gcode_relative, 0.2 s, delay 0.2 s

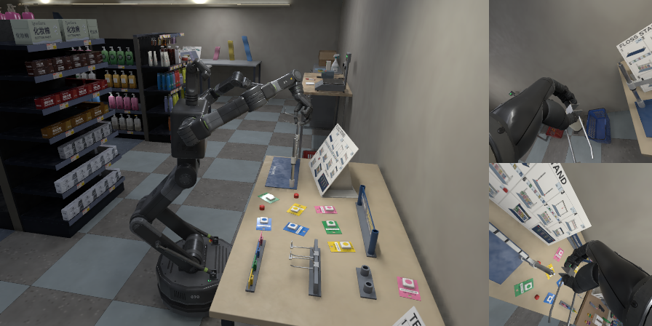R 552 -108 354, -35 -39 -86, 93 -24 -27, 14, tips 14 31 124, 23 60 125, 6 60 126, -10 43 56, -22 41 51. L 427 382 354, 42 7 -91, -89 -16 -42, 14, tips 15 -31 124, 24 -60 125, 6 -60 125, -10 -42 56, -22 -41 51. Base. Camera 206 -1694 827, 4 92 -40, 100 -4 1

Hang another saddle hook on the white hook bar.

T1 G91 G1 X0.3 Y-0.1 Z-0.2 A0.0 B0.0 C0.0 S0.0
T2 G91 G1 X0.0 Y0.0 Z0.0 A0.0 B0.0 C0.0 S0.6
M100 (base) 1.3 11.2 0.3
